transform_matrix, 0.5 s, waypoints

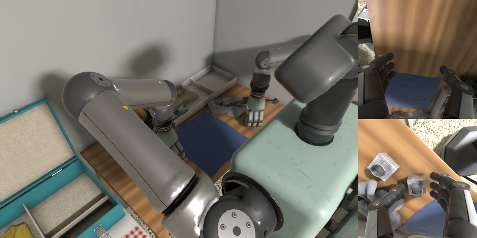R 391 -439 34, -1 0 -100, -70 72 1, 53, tips 0 -36 145, 23 35 146, 0 35 147, -23 35 147. L 472 28 114, -1 0 -100, 100 9 -1, 99, tips 0 59 145, 23 -57 147, 0 -57 147, -23 -58 147. Base. Camera -14 406 886, 53 -49 -69, -70 -72 -3
right matrix: -0.718 -0.696 -0.008 0.391 -0.696 0.718 0.000 -0.439 0.005 0.005 -1.000 0.034; gripper: 0.053; thumb: 0.000 -0.036 0.145; index: 0.023 0.035 0.146; middle: 0.000 0.035 0.147; ring: -0.023 0.035 0.147
left matrix: -0.095 0.995 -0.006 0.472 0.995 0.095 0.004 0.028 0.005 -0.005 -1.000 0.114; gripper: 0.099; thumb: 0.000 0.059 0.145; index: 0.023 -0.057 0.147; middle: 0.000 -0.057 0.147; ring: -0.023 -0.058 0.147
base: 0.000 0.000 0.000

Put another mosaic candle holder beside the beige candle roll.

right matrix: -0.715 -0.700 -0.005 0.392 -0.700 0.715 -0.001 -0.440 0.004 0.003 -1.000 0.026; gripper: 0.047; thumb: 0.000 -0.033 0.145; index: 0.023 0.034 0.146; middle: 0.000 0.034 0.147; ring: -0.023 0.034 0.147
left matrix: -0.095 0.995 -0.006 0.471 0.995 0.095 0.004 0.029 0.005 -0.005 -1.000 0.114; index: 0.023 -0.058 0.147; middle: 0.000 -0.058 0.147; ring: -0.023 -0.058 0.146
base: 0.000 0.001 0.000
